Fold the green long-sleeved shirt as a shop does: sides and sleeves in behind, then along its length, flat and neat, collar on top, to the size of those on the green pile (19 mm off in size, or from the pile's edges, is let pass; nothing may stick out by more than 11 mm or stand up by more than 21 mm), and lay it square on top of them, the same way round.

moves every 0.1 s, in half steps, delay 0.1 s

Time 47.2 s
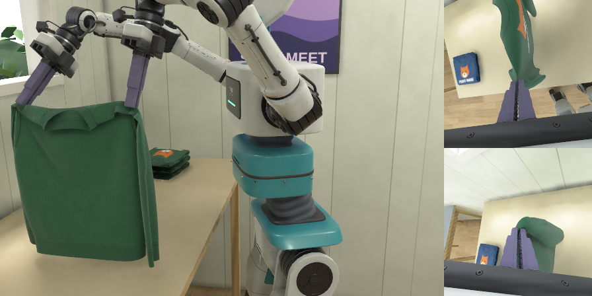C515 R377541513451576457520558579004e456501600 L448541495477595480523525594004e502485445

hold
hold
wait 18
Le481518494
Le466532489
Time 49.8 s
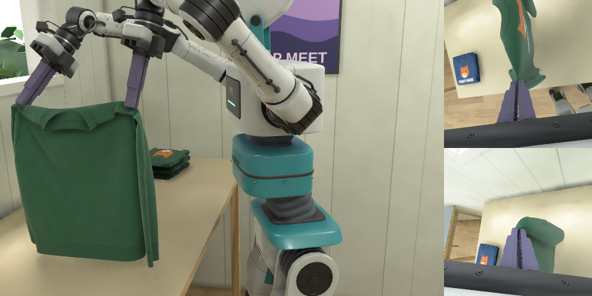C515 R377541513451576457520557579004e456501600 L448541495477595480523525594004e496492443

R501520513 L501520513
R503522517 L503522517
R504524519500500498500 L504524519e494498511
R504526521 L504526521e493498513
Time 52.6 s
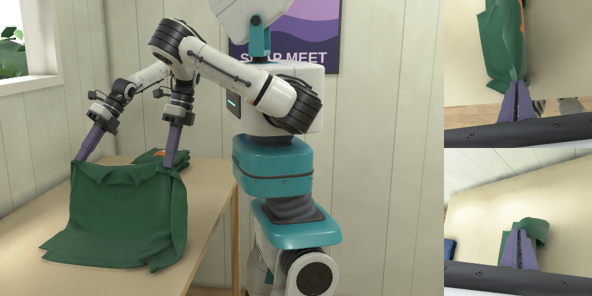C515 R389594568451576457519557580004e468523654 L460594550477595478522527594004e474505494

hold
hold
hold
hold
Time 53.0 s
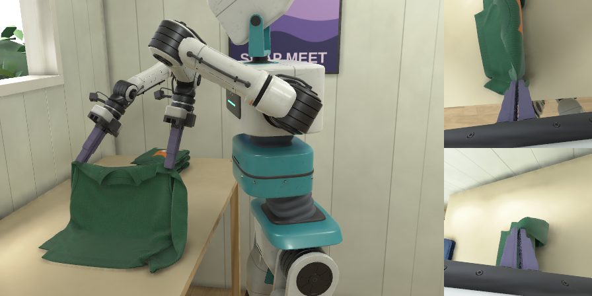C515 R390594569451576457519557580004e468523654 L461595551477595479522526594004e473505495

hold
hold
hold
hold
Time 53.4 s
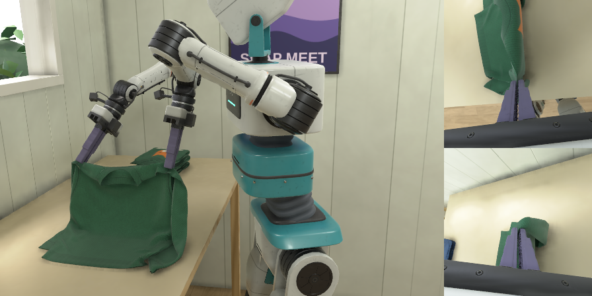C515 R390594569451576457519557580004e468523654 L461595551477595479523526594004e473505495

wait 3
B500500499
R500500498 L498500498 B500500497
B500500496
R499500496 L500500498 B500500495
R498500491500498500500 L501500496500498500500 B500500494
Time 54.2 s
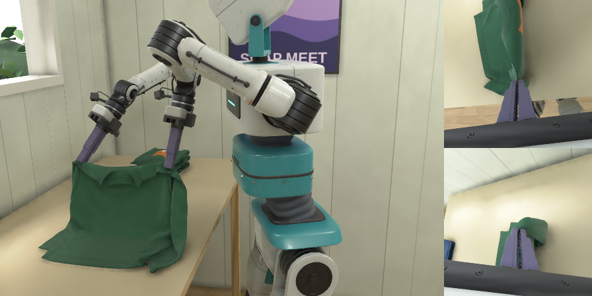C515 R390594570451576457520557579004e469523654 L460595552477595479523526594004e473505495

R498500489 L499498494 B500500493
R499500487500498500500 L500498492500498500500 B500500492
R497498485500496500500 L500500492500496500500 B500500491
R496498483 L498500491500496500500 B500500489
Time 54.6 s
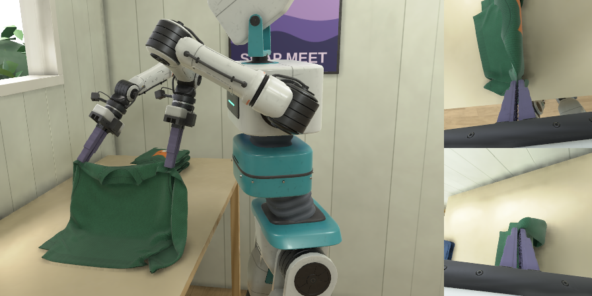C515 R390594571451576458521557579004e470523655 L461595552476595479524526593004e472505496

R496500481500498500500 L498500491500496500500 B500500488
R496500479500496500500 L500500490500496500500 B500500487
R497498477500494500500 L499500485500496500500 B500500486
R495500474 L499500485500494500500 B500500485
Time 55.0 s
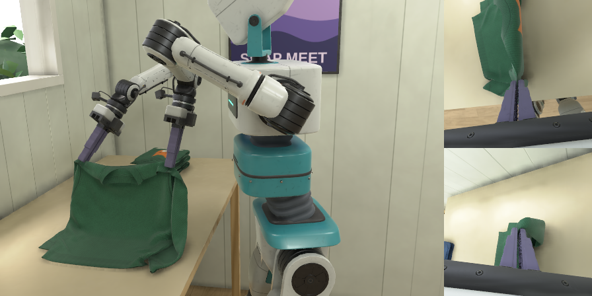C515 R390594572451576458522557579004e472522655 L461595553476595480525526593004e470505497

R494500472500496500500 L499500485498494500500 B500500484
R494500470500494502500 L497500483498494500500e504492493 B500500483
R495500468500494502500 L497500483500494500500 B500500482
R493498466500494500500 L498498481500494500500 B500500481
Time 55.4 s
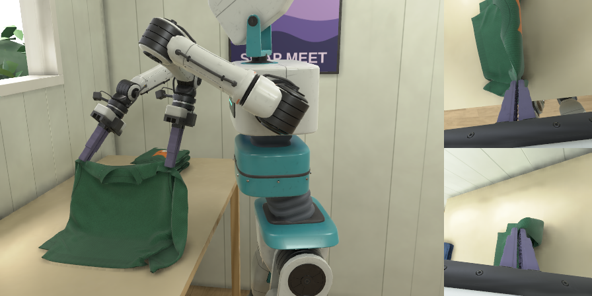C515 R390594574450576459522557579004e474522654 L461595554476595479526527593004e468504498

R493498464500492500500e481492475 L498500479500492500500 B500500481
R494500462500492500500 L498500479500492500500 B500500480
R492500461500492500500 L498500479500492500500 B500500479
R492500461500492500500 L497500477500492500500 B500500479
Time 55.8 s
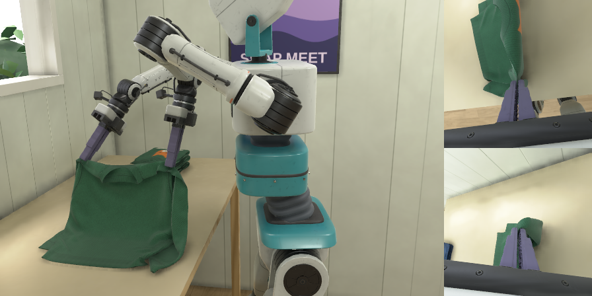C515 R391594575450576459523557579004e476521653 L461595554476595480526526593004e465503499

R493500458500492502500 L497500477500492500500 B500500478
R491500455500492502500 L497500477500492500500 B500500477
R491500455500492500500 L497500477498492500500 B500500477
R491498455500492500500 L497498475498490500500 B500500477
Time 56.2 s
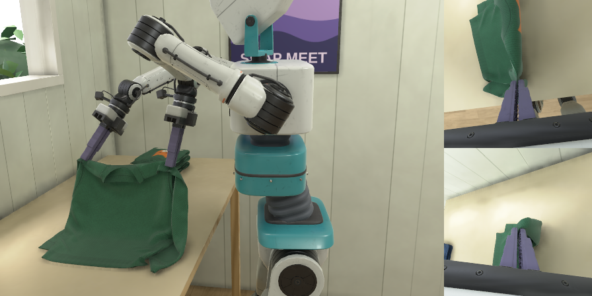C515 R391594576449576460523557579004e478522652 L461595555476595480527526593004e461502501

R492500453500492500500 L498498473500490500500 B500500476
R490500453500492500500 L497500475500492500500 B500500476
R490500453500492500500 L497500475500492500500 B500500476
R490500451500490502500 L498500473500490500500 B500500476
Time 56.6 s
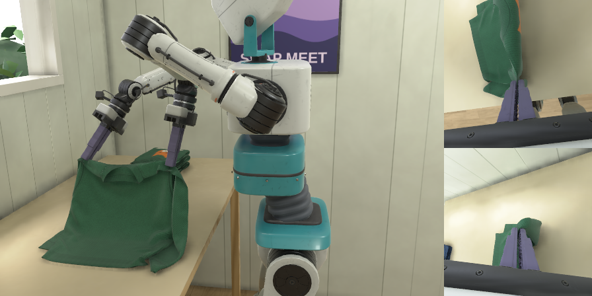C515 R391594577449576460524557579004e481524651 L461595556476595480528526592004e457502503

R490498451498490502500 L496500472500490500500 B500500476
R490498451498490500500e478502469 L496500472500490500500 B500500476
R490500451500490500500e477500466 L495500474500490500500 B500500476
R488500452502492502500e476506468 L498500473498490500500 B500500476
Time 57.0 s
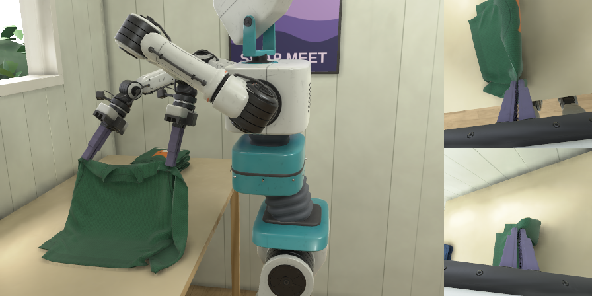C515 R391594577449576460524557578004e484525649 L461595556476595480528526592004e453501504

R490500453500492500500e478510471 L497500475498490500500 B500500476
R490500453500490500500 L497500475500490502500 B500500476
R490500451500490502500 L498500473500490500500 B500500477
R490500451500492500500 L496500472500492500500 B500500478
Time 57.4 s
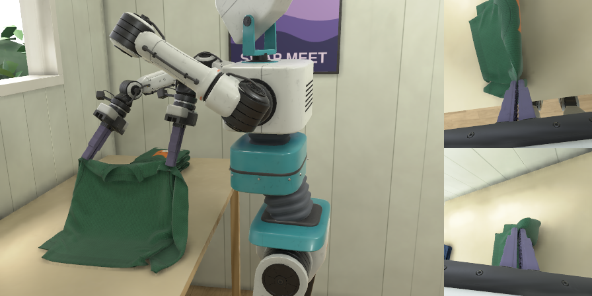C515 R391594578449576460524557579004e486527646 L461595556476595480528527592004e450500507

R490498451500492500500 L496500472500492500500 B500500478
R490500453500492500500 L497498475500490500500e502492480 B500500478
R491500457500492502500 L497498477500490500500e504490482 B500500479
R491498457500492502500 L497500477500492500500 B500500480
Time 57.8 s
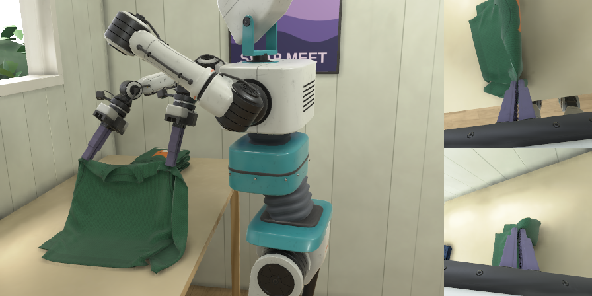C515 R391594578449576460524557578004e489530643 L461595556476595480528526592004e446499508

R491498457500492500500 L497500477500492500500 B500500480
R491500457500492500500 L497500477500492500500 B500500481
R490500461500492500500 L496500479498492500500 B500500482
R492500461500492500500 L498500479500492500500 B500500483
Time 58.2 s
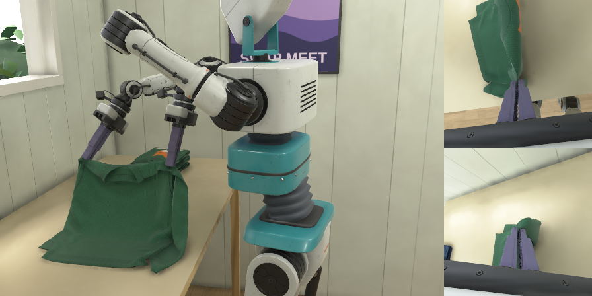C515 R391594578449576460524557579004e491532641 L461595556476595480528526592004e444498510

R492500461500494500500 L498500479500492500500 B500500484
R492500463500494502500 L498500481500494500500 B500500485
R493500468500494502500 L497498483500494500500 B500500485
R494500472500494500500 L497498483500494500500 B500500486
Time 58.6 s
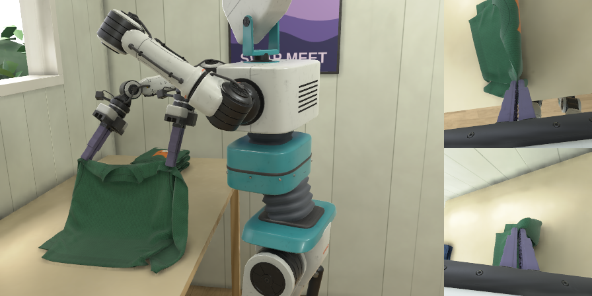C515 R391594577449576460524557579004e492534637 L461595556476595480528526592004e441498511

R494498470500494500500 L497500483498494502500 B500500488
R494500470500496500500 L497500483500494502500 B500500489
R495500474500496500500 L499500485500494500500 B500500490
R495500476500496500500 L499500487 B500500491
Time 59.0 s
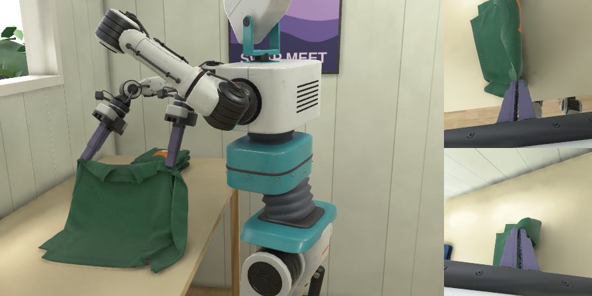C515 R391594576449576460524557579004e493535634 L461595555476595480527526593004e440498513

R494500480500496500500 L498500489500496500500 B500500493
R496500481500496500500 L498500491500496500500 B500500494
R497498485 L500500492 B500500495
R497498487500498502500 L500500492500498500500 B500500496
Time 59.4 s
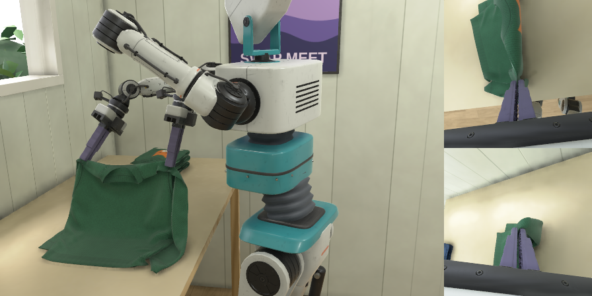C515 R391594575450576459523557579004e494536632 L461595554476595480526527593004e438498513

R498500489 L499500494 B500500497
R498502491500498500500 L499500496500498500500
R499500494
R499500496500498500500 L501500496500498500500
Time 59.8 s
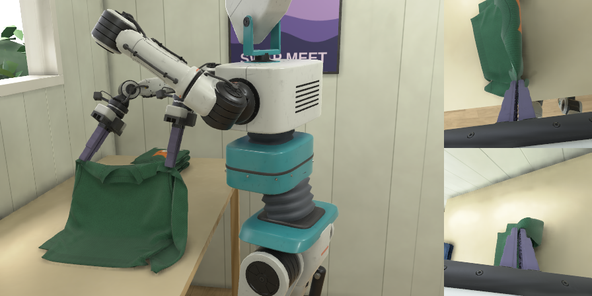C515 R390594574450576459522557579004e494537630 L461595554476595480526526593004e438498512

R499500496
hold
hold
hold
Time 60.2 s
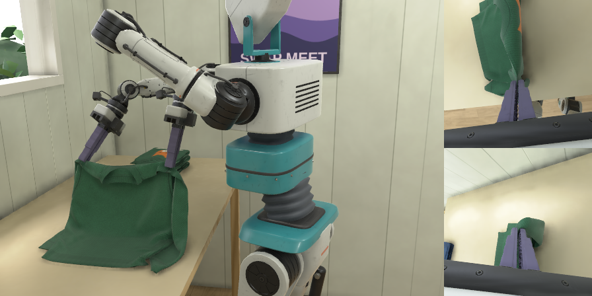C515 R390594573450576459522557579004e493537629 L461595553476595480525526593004e438498512

hold
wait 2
R505524524502500500500 L507524526
R510546547503500503500 L512546550502498498500
R513554556 L514552560
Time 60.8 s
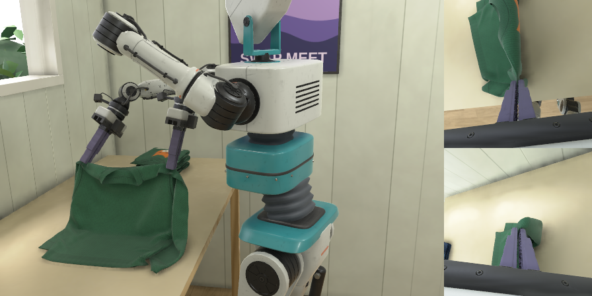C515 R391596575450576459522557580004e494538631 L461597555476595480525526593004e438499515

R513552552502500502500 L514550558504498499500
R512550548503502503500 L513548554506500499500
R510548547503502503500 L513546552506500499500
R510546547504500501500 L512544550
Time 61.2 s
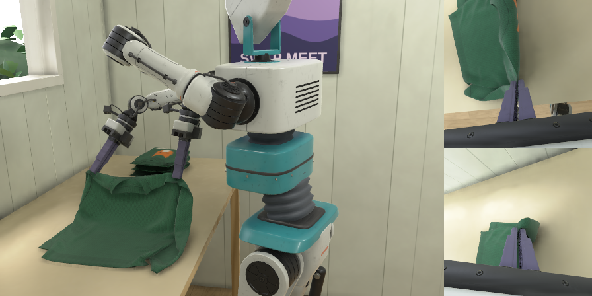C515 R393608587448576461521556580004e498544639 L464608568477596481525524594004e439506530

R511544545504500501500 L512542550504498499500
R509540543503502503500 L511540545504498499500e514526540
R508538539503502503500 L508538541504498499500
R508536539504500501500 L508534541504500499500
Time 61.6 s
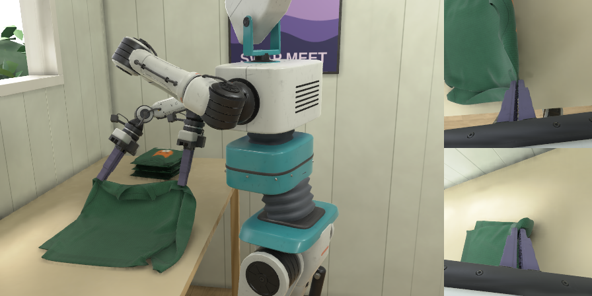C515 R396619598446576464521554582004e501549644 L467619580478596483523522595004e442514541

R508534537506500499500 L508534539504500499500
R507532536 L508534537
R507534534504502501500 L509532535504500499500
R507532534506502501500 L507530534
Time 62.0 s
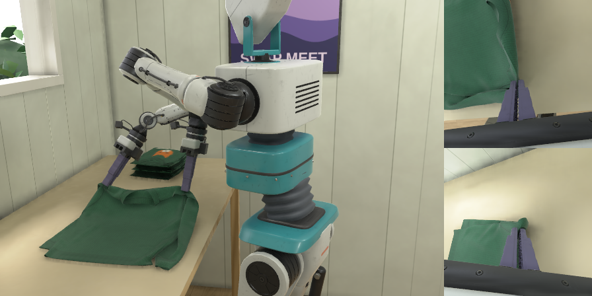C515 R397626605446577466521551583004e504553646 L469626588479597485523520595004e444520548

R507530534506500499500 L507530534503500497500
R507530532504500499500 L507528534
R506528530504500501500 L505528532504500499500
R506526528506500501500 L506526528504500499500
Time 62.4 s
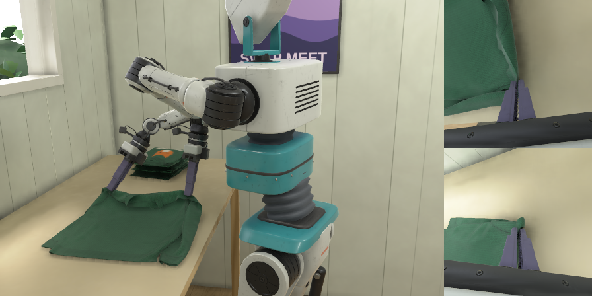C515 R399634613446578469521548585004e505557648 L470633596481597486524518595004e446527553

R506524528506502499500 L507524526
R504522528504502499500 L505522526502498498500e502538509
R504522528504502501500 L505522526505498497500e497540503
R503520523504500501500 L503520523e501530504
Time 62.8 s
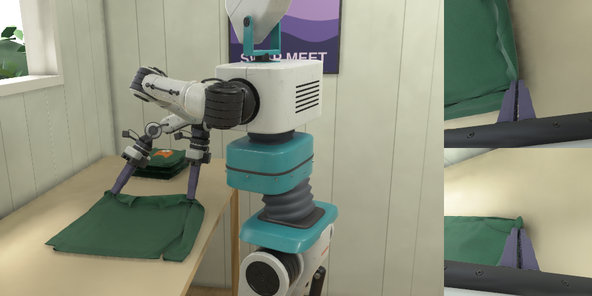C515 R400639619446579473522545587004e507559648 L472639602482598488523516596004e448534556

R504518521504500499500 L504516519e502524502
L502510511
R502504502502500500500 L502504502502500500500
hold
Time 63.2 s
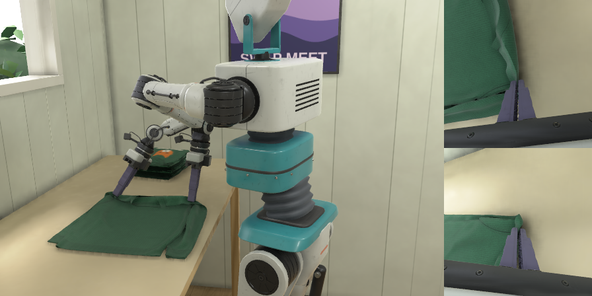C515 R401642623446580475522543588004e507561648 L472642605483598489523515596004e449539557

hold
hold
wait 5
R500498502500500500509 L500500502500500498510
R500496502500500500522 L500498502500500498523
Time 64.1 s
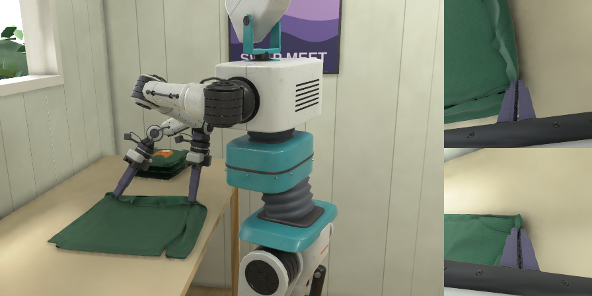C515 R401642623446580475522542588004e507561648 L472642605483598490523514596004e449539557

R500494502 L500498502500500500500
R502496502500500500535 L502496502500500500536
R501496504 L501496504
R501496504 L499496504
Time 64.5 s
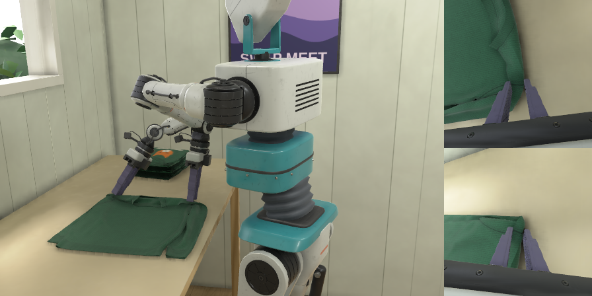C515 R401641623446580475522542588034e508560649 L472641606483598490524514596038e448539556

R501496504 L501498506
R501496506 L502496509
R500494508 L504496509
R502494511 L502494509
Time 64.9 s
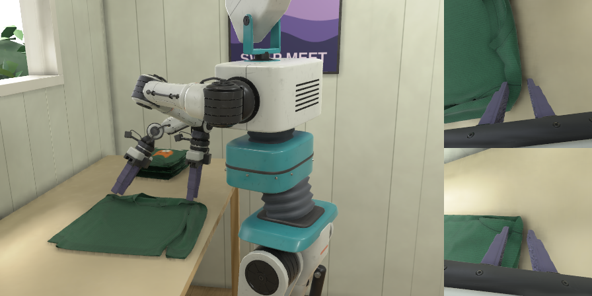C515 R401640625446580475522542588039e508560649 L472640607484598490523514596040e449539557

R504492509 L502492509
R504488509 L500488508
R506482511 L501484506
R508478510 L501478506
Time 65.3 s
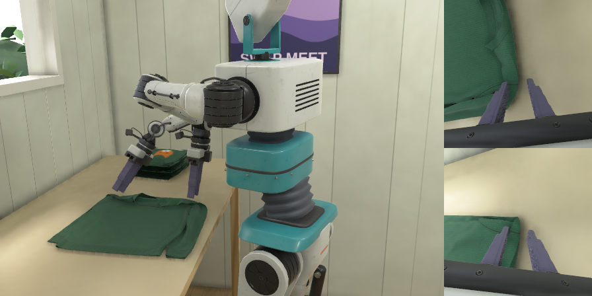C515 R402638627446580475522542588039e509559651 L473639609484598490523514596040e450539558

R510474508 L501474506
R512468511 L501470504
R514464511 L501466504
R514462511 L501462506
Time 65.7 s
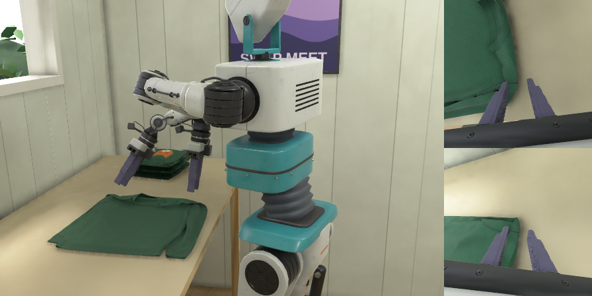C515 R404632629445580475522542588039e512554655 L473633610484598490524514596040e450536558

R514456511 L501460504
R514456509 L502460502e504472499
R511474506e510476512 L502474502
hold
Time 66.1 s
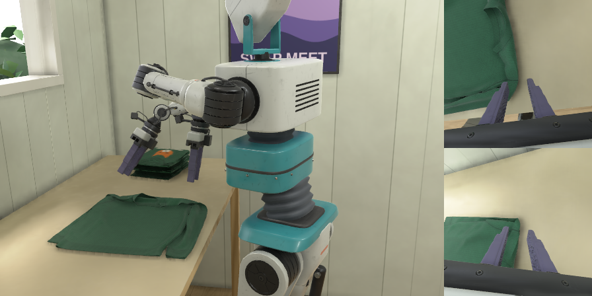C515 R407623632445580475522542588039e516549660 L473624611484598490523514596040e450531557

hold
hold
R500500498 B500500501
B500500509
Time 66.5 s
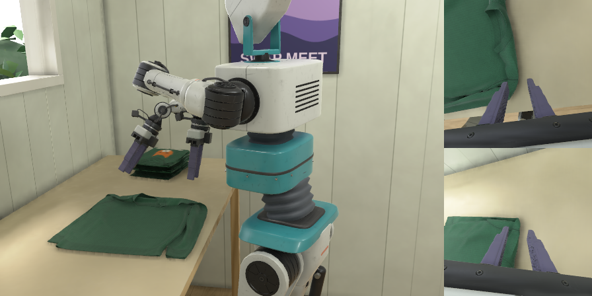C515 R408622632446580475522542588039e516547660 L473623611484598490524514596040e450530557

B500500524
R498500498 B500500540
L497500497 B500500553
R498500498 B500500561
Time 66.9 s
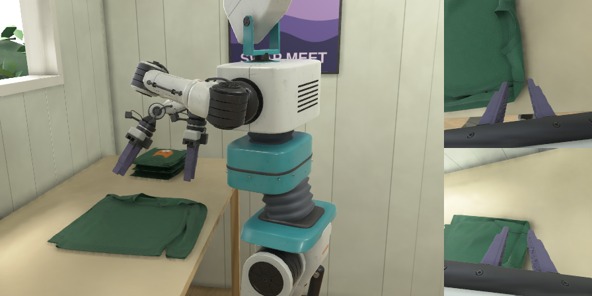C515 R404622625447580472517542589039e508547658 L470623608484598489519514597040e450530551

R498500498 B500500565
B500500564
B500500558
R500500502 B500500547
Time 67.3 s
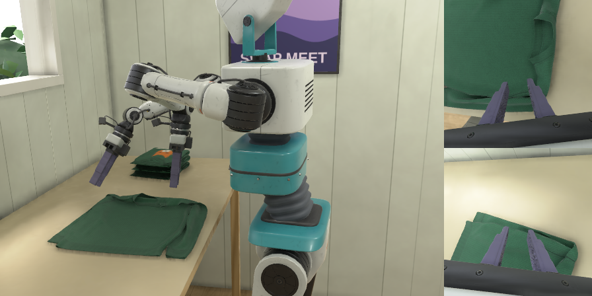C515 R389622592454580461498542591039e486547648 L458623590487598486497514599040e450530532

B500500533
R501500504 B500500517
L502500502
R501500504
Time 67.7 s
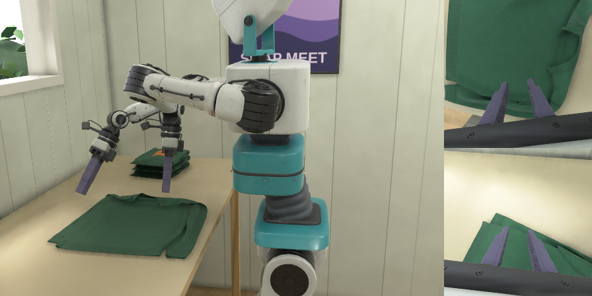C515 R385622576459580457488542590039e475547642 L453623581488598485487514598040e452530521

hold
hold
R500500500
hold
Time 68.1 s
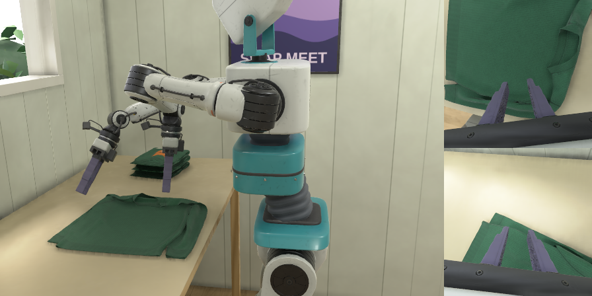C515 R385622576458580457488542590039e475547642 L453623581488598485487514598040e452530522

Re500502500 L500498500e500502498
R500498500 Le500504498
Re502508502 Le501508496
Re501510504 Le501510496
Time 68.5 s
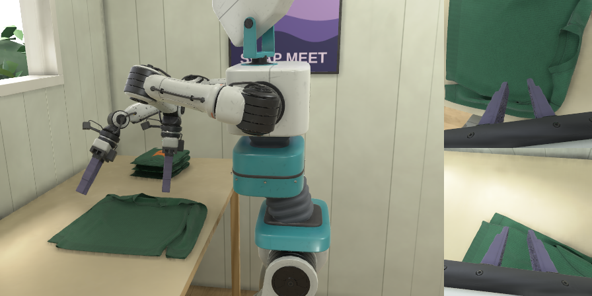C515 R385622576459580457488542590039e475547642 L453623581488598485487514598040e452530522

Re501512504 Le501512496
Re501514504 Le501514494
Re501516504 Le501516494
Re501518504 Le501518494
